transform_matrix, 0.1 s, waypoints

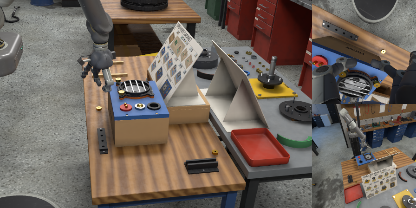R 477 82 980, 2 1 -100, -40 92 0, 36, tips 0 -31 157, 30 124 157, 0 28 160, -30 124 157. Base. Camera 431 -1405 1694, 17 87 -47, 99 -16 5
matrix: -0.918 -0.396 0.015 0.477 -0.396 0.918 0.007 0.082 -0.017 0.000 -1.000 0.980; gripper: 0.036; thumb: 0.000 -0.031 0.157; index: 0.030 0.124 0.157; middle: 0.000 0.028 0.160; ring: -0.030 0.124 0.157
base: 0.000 0.000 0.000

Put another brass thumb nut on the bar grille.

matrix: -0.971 -0.230 0.073 0.471 -0.228 0.973 0.028 0.142 -0.078 0.010 -0.997 0.933
